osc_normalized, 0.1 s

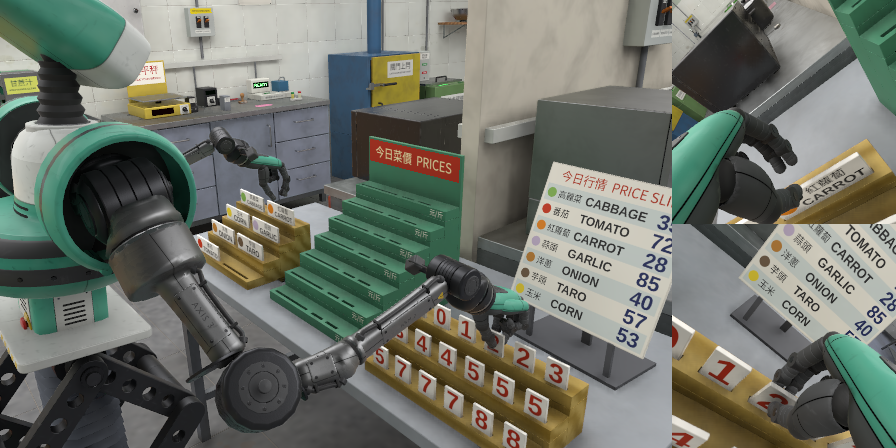R 553 -441 126, 20 0 -98, 98 -1 20, 4, tips 15 37 125, 24 56 126, 6 57 125, -10 40 66, -22 39 60. L 616 320 207, 21 0 -98, -98 1 -21, 18, tips 15 -30 124, 24 -63 125, 7 -63 125, -10 -40 66, -21 -39 60. Base. Camera -191 -930 662, 59 73 -35, 77 -64 -3

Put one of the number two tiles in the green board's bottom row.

[0.000, 0.000, 0.000, 0.000, 0.000, 0.000, 1.00, 0.000, 0.000, 0.000, 0.000, 0.000, 0.000, 0.000, 0.000, 0.000, 0.000, 0.000, 0.000, 0.000, 0.000, 0.000, 0.000, 0.000, 0.000, 0.000, 0.000, 0.000, 0.63, 0.000, 0.000, 0.000, 0.000, 0.000, 0.000, 0.000, 0.000, 0.000, 0.000, 0.000, 0.000, 0.000, 0.000, 0.000, 0.000, 0.000, 0.000]
